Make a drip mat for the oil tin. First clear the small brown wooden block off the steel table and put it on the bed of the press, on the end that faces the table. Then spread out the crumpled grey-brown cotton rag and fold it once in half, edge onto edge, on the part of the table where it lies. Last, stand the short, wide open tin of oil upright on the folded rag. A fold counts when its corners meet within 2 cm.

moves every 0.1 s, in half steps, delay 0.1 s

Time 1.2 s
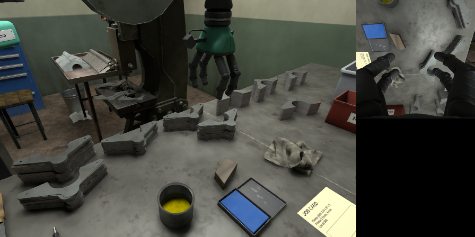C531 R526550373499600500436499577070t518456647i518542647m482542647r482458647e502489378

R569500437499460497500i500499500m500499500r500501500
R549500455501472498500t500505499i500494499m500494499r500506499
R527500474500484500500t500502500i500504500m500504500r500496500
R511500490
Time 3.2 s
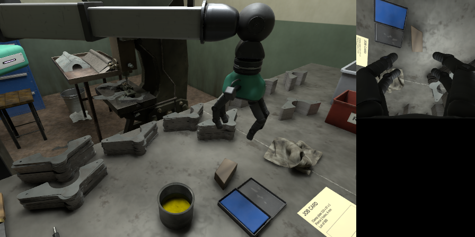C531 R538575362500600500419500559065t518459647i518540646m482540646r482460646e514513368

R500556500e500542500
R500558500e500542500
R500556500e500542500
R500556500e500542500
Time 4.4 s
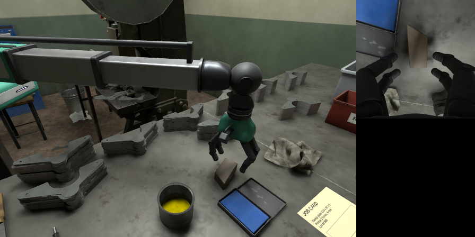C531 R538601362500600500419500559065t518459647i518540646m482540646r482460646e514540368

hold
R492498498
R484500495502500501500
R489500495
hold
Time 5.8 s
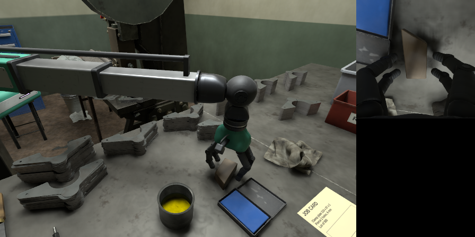C531 R536609361500600500419500559065t518459647i518540646m482540646r482460646e512547367

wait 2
Rt500504500i500496500m500496500r500504500
Rt500505500i500495500m500495500r500505500
Rt500505500i500495500m500495500r500505500
Rt500505500i500495500m500495500r500505500
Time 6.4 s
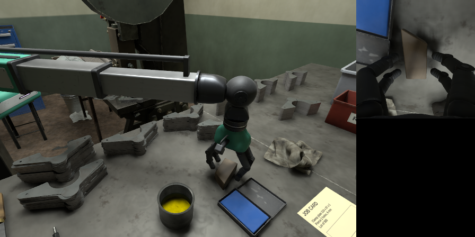C531 R536608361500600500419500559058t518463647i518537646m482537646r482463646e512547367

Rt500505500i500495500m500495500r500505500
Rt500505500i500495500m500495500r500505500
Rt500505500i500495500m500495500r500505500
Rt500505500i500495500m500495500r500505500
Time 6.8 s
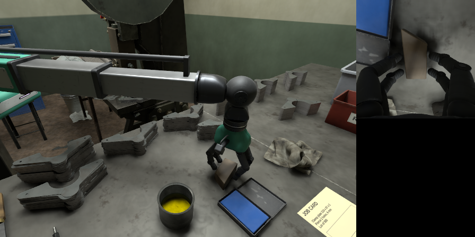C531 R536608361500600500419500559047t518469647i518532646m482532646r482468647e512547367

Rt500505500i500495500m500495500r500505500
Rt500505500i500495500m500495500r500505500
Rt500501500i500499500m500500501r500501500
Rt500507498i500491498m500491498r500509498
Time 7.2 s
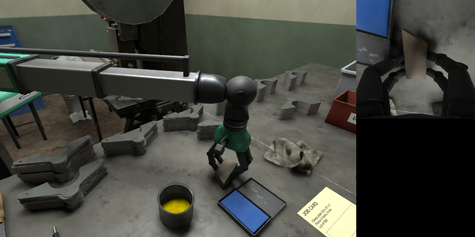C531 R536608361500600500419500559037t518474647i518527647m482527647r482473647e512547367

Rt500513496i500481494m500481494r500518494
Rt500518494i500474491m500473490r500526491
Rm500475491
Rt500517494
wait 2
R500496500
R500482500e500482500
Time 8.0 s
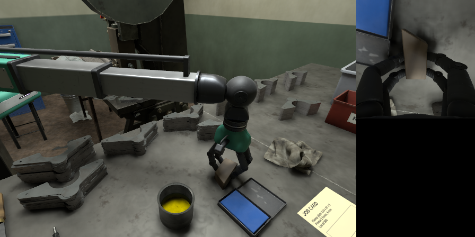C531 R536608361500600500419500559035t518475646i518526646m482526646r482474646e512547367

R500468500e500468500
R500464500e499464502
R500472500e499472502
hold
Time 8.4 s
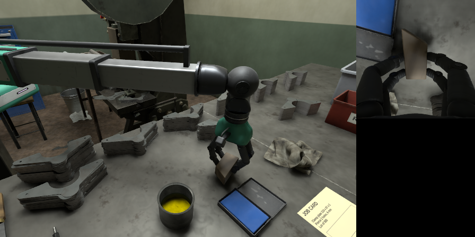C531 R536601361500600500419500559035t518475646i518526646m482526646r482474646e512540367

hold
R499502502
R491500511507502500500
R481498524517508499500
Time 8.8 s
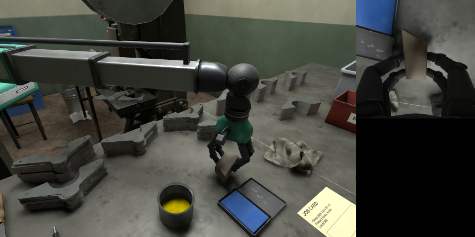C531 R535601362500600503420498560035t518475646i518526646m482526646r482474646e511540367

R468494537528514501500
R459488548538518502500
R456480553543520503500
R453474553542520504500
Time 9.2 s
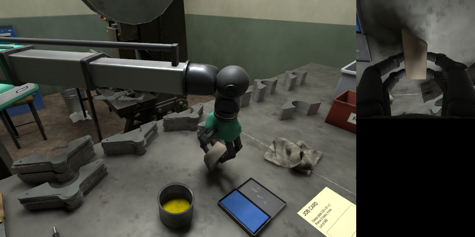C531 R527599373501596529428481567035t518475646i518526646m482526646r482474646e502540362

R451468557542520507500
R450462559541520509500
R446458565539520512500
R440458576536520517500
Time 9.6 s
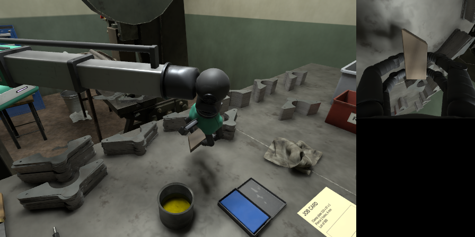C531 R516590388502582557441455567035t518475646i518526646m482526646r482474646e491540360

R435464584529520522500
R431470589521522527500
R429482593512522531500
R428492594504520533500
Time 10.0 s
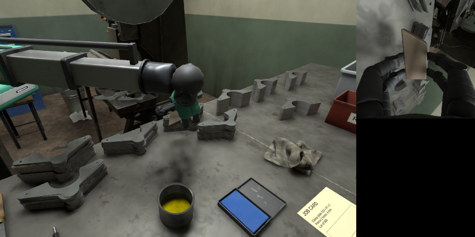C531 R500584408497572569464435566035t518475646i518526646m482526646r482474646e478540372

R427496596499518532500
R428498594497518531500
R428502594495518532500
R428506594491520530500
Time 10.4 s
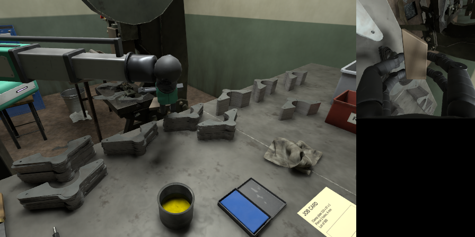C531 R484584429490572569491430571035t518475646i518526646m482526646r482474646e465540391

R428510594487520525500
R427514593484522523500
R428520594480522521500
R428524594476522516500
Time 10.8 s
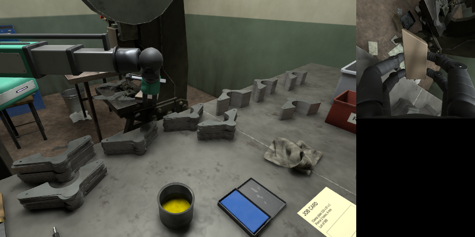C531 R467587450487578562515440579035t518475646i518526646m482526646r482474646e450540414

R429526593474524512500
R429526593474526512500
R428526594473526509500
R428524594474526508500
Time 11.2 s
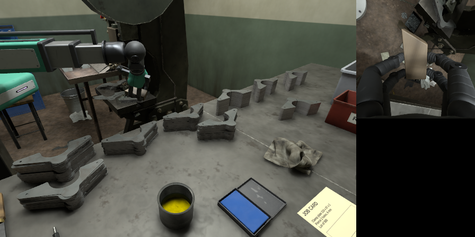C531 R451594471490588546536460584035t518475646i518526646m482526646r482474646e433540439

R427520593474526508500
R428518594473528507500
R429516597474530505500
R427514596475530503500
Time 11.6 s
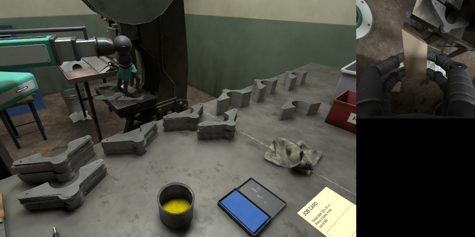C531 R435598492494596528555479581035t518475646i518526646m482526646r482474646e416539465

R427512596476530502500
R426510598476530502500
R426508598477530500500
R429506593478530498500
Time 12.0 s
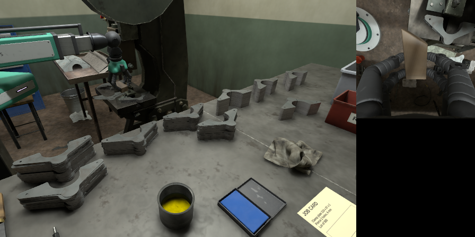C531 R419601514499600510572494569035t518475646i518526646m482526646r482474646e400540492

R445502572482524498500
R465500546488514500500
R485500521496506500500
hold
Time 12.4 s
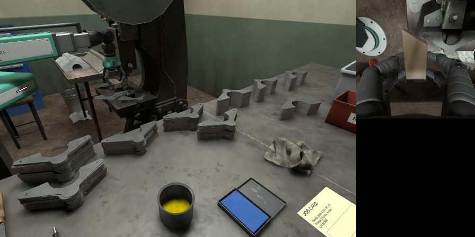C531 R410601525501600499580500560035t518475646i518526646m482526646r482474646e392540507

hold
R500500500502500501500
hold
R500502500
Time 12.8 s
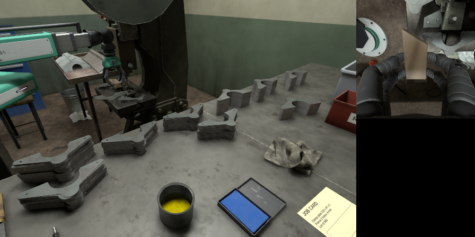C531 R410601525501600500580499559035t518475646i518526646m482526646r482474646e393540506

R500512500e500514500
R500528500e500528500
R500542500e500538500
R500552500e500544500
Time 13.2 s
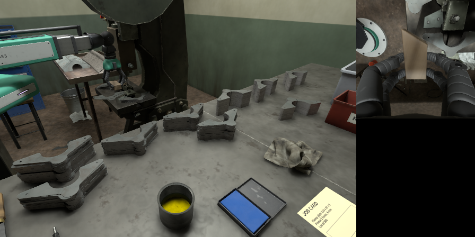C531 R410607525501600500580499560035t518475646i518526646m482526646r482474646e393545506

R500556500e500544500
R500556500e500542500
R500556500e500542500
R500556500e500542500
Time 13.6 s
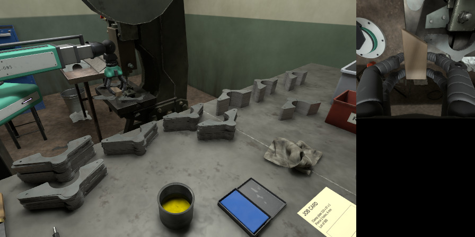C531 R410617525500600500580500560035t518475646i518526646m482526646r482474646e393555506

R500556500e500542500
R500554500e500542500
R500554500e500542500
R500552500e500542500
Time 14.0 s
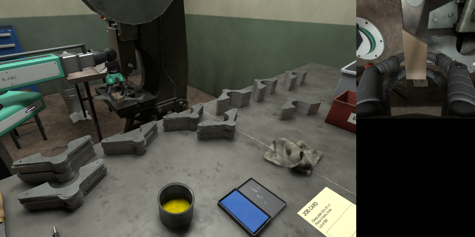C531 R410627525500600500580499560035t518475646i518526646m482526646r482474646e393565506

R500546500e500542500
R500532500e500532500
hold
hold
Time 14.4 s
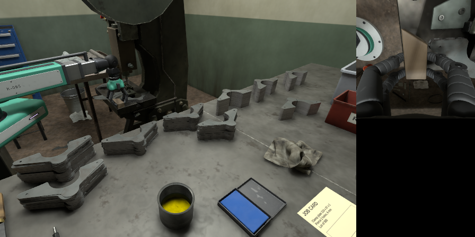C531 R410633525501600500580499560035t518475646i518526646m482526646r482474646e393572506

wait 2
Rt500516495i500477492r500522493
Rt500508498i500488497m500488497r500511497
Rt500499500i500500501m500500501r500500501
Rt500498500i500502500m500502500r500499500
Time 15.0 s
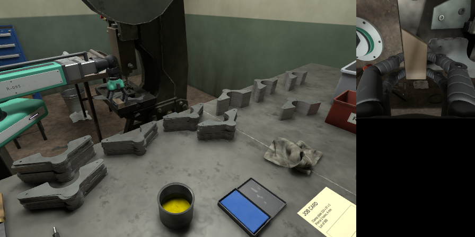C531 R410633525501600500580499560037t518474647i518527647m482527647r482473647e393572506

Rt500498500i500503500m500503500r500498500
Rt500497499i500503499m500503499r500497499
Rt500497500
Rr500498500
Ri500501500m500501500
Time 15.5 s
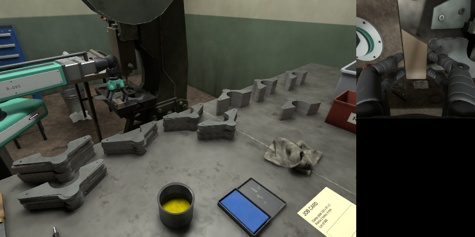C531 R410633525501600500580499560045t518469647i518531646m482531646r482469646e393572506

Rt500499500r500499500
Rr500499500
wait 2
R500498500
R500488500e500488500
R500472500e500472500
R500458500e500462500
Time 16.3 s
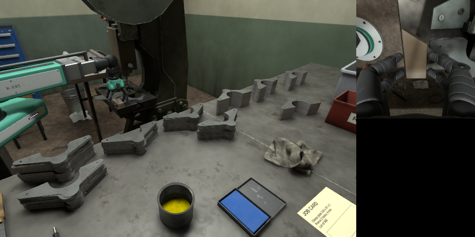C531 R410631525500600500580499560046t518469646i518531646m482531646r482469646e393569506

R500452500e500456500
R500454500e500456500
R500462500e500462500
R500480500e500480500
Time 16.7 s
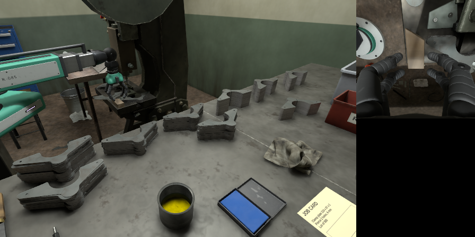C531 R410622525500600500580499560046t518469646i518531646m482531646r482469646e393559506

hold
hold
R512500488499508495500t500505500i500496500m500496500r500504500
R526500476496518488500
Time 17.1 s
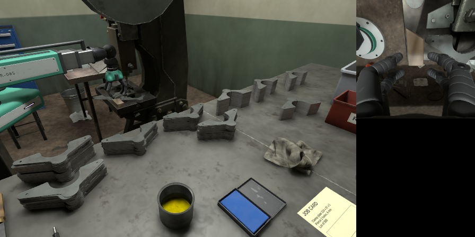C531 R411620524501600500581499559046t518469646i518531646m482531646r482469646e393559506

R543496461495526481500i500496500m500496500r500504500
R556494450495534474500t500503499i500496499m500496499r500504499
R560490443497538470500t500508498i500488497m500488497r500512497
R562488444498538468500t500502500i500498500m500497500r500503500
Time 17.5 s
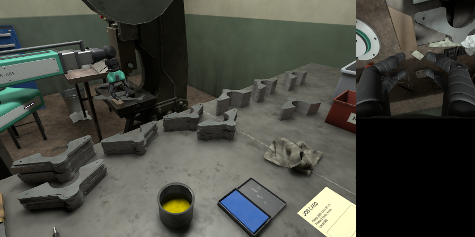C531 R421619515517598495591487540035t518474646i518525646m482526646r482474646e393559499

R563482443499538467500t500506499i500492499m500492499r500508499
R562480444501536468500t500496501i500506502m500506502r500495502
R562478444505534468500t500496501
R562474444508534467500m500506501
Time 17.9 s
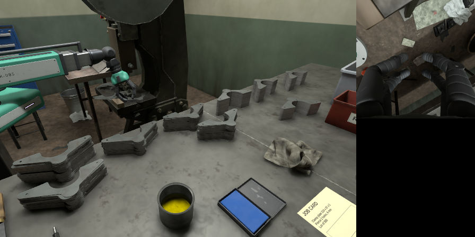C531 R436615502537592488592464513028t518477646i518522646m482522646r482478646e394559492

R560472443511534467500
R562470444514534466500
R562470444517532468500r500499500
R559470445522530469500
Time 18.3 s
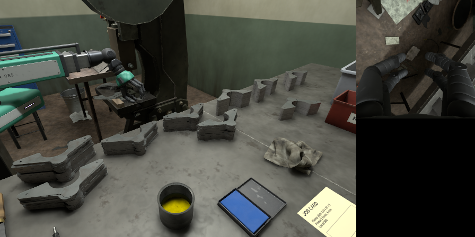C531 R451609489555582484580443485035t518474646i518526646m482526646r482475647e397559483

R559468445526528469500
R559468445528526470500
R558470447531524472500
R558468447533522473500
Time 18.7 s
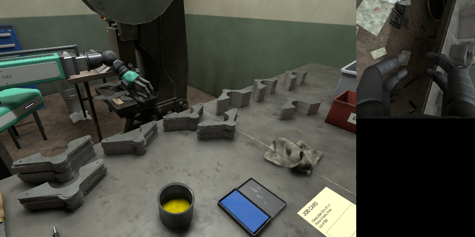C531 R465602477570571487560433456036t518474646i518526646m482526646r482474647e401559471

R556468447533522473500
R558466447534520474500
R558466447536518475500
R562466444538518476500
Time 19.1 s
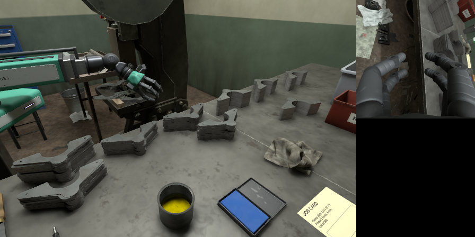C531 R478595465580559492538439431036t518474646i518526646m482526646r482474647e406559458

R569464437540518477500
R578466430539516479500
R584470424536514482500
R588478420532510487500
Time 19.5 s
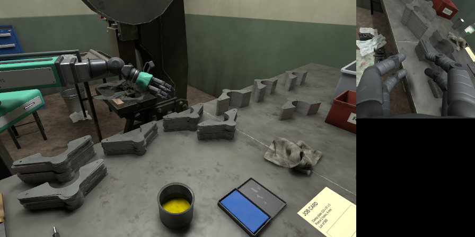C531 R494587450588547497519459411036t518474646i518526646m482526646r482474647e418559444

R591486420526508492500
R592494418521506496500
R592498418519504500500
R592500418516504500500
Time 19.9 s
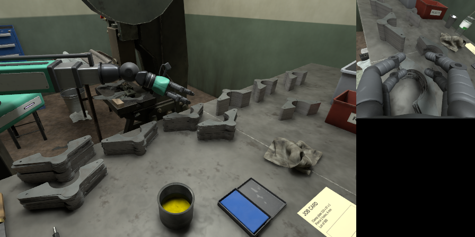C531 R515585432590543501513476404036t518474646i518526646m482526646r482474647e437559427

R592502418516504500500
R592502418515504502500
R592502418515504502500
R592504418517504503500
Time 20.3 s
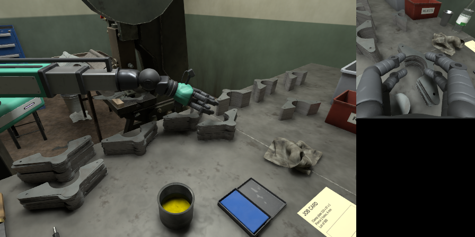C531 R536585414590543504510489401036t518474646i518526646m482526646r482474647e458559410

R591512420512504507500
R593520421510504511500
R592528425507502516500
R592534425502502520500
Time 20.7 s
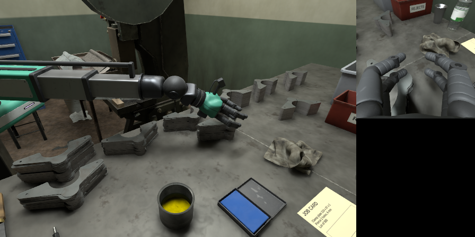C531 R557589396587549506508499400036t518474646i518526646m482526646r482474647e481559394

R591540427500502523500
R587542431499500525500
R566534446499500521500
R541520467499500513500
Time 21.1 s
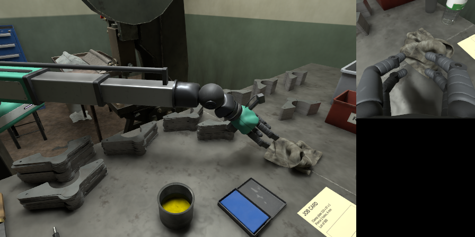C531 R576598380577563506508500400036t518474646i518526647m482526646r482474647e506559380

R518510485499500506500
R506504494
hold
hold
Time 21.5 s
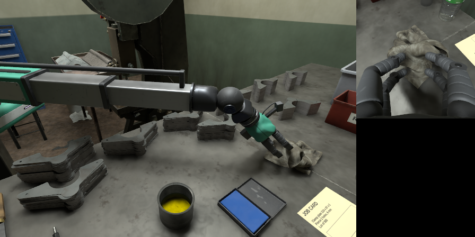C531 R580600377574567506508500400036t518474646i518526647m482526646r482474647e510559378

R502510501499500506500
R504522500498500515500
R509534501497500524500
R509538501498500527500
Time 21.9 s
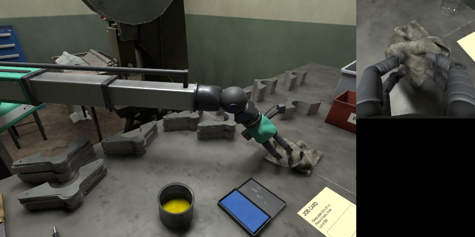C531 R580604377567574505508500400036t518474646i518526646m482526646r482474647e515559379

R507528500498500522500
R503516499499500513500
R500508500
R500502500501500503500
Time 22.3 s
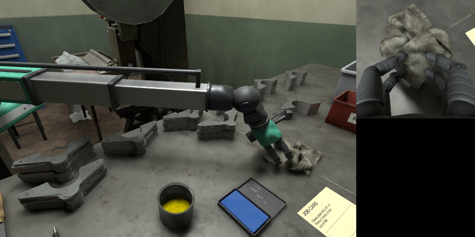C531 R581609377558581504508500400036t518474646i518526647m482526646r482474646e521559379

hold
hold
R500502500t500504500i500496500m500497500r500503500
Rt500505500i500495500m500496500r500504500
Rt500505500
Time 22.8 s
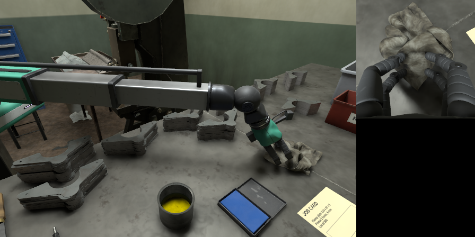C531 R581609377557582504508500400032t518476646i518524647m482525646r482475646e521558379

Rt500505500i500495500m500496500r500504500
Rt500505500i500495500m500496500r500504500
Rt500505500i500495500r500504500
Rt500505500i500495500m500496500r500504500
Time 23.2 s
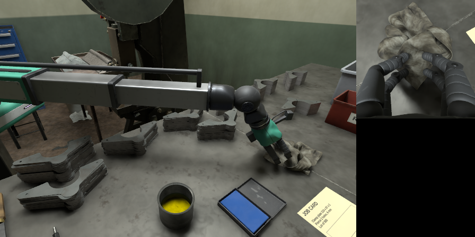C531 R581609377557582504508500400019t518483646i518518647m482522646r482478646e521558379

Rt500505500i500495500m500496500r500504500
Rt500505500i500495500r500504500
Rt500505500i500495500m500496500r500504500
Rt500505500i500495500r500504500
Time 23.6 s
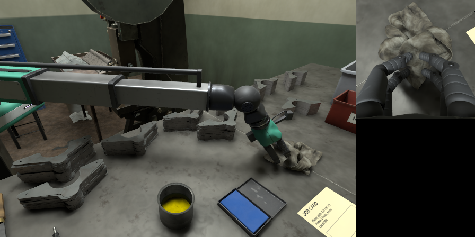C531 R581609377557582504508500400008t518489646i518513647m482519646r482482646e521558379

Rt500505500i500495500m500496500r500504500
Rt500505500i500495500m500496500r500504500
Rt500505500i500495500r500504501
Rt500505500i500494500m500496501r500504501
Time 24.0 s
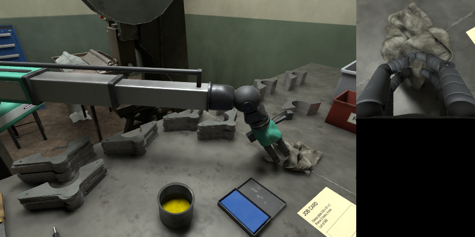C531 R581609377557582504508500400000t518494647i518508647m482516646r482486646e521558379

Rt500505499i500493499m500496500r500504500
Rt500505499i500492498m500496500r500505500
Ri500492498m500495500r500505500
Rm500495500r500505500
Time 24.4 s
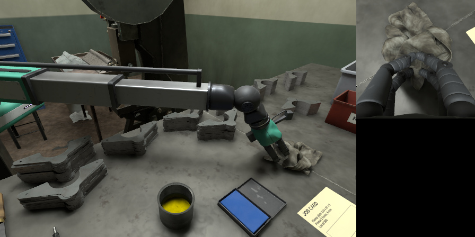C531 R581609377557582504508500400000t518495648i518508649m482512646r482490646e521558379

Rm500495500r500505500
Rm500495500r500505500
Rm500494500r500505500
Rr500506499
Rm500493499r500507499
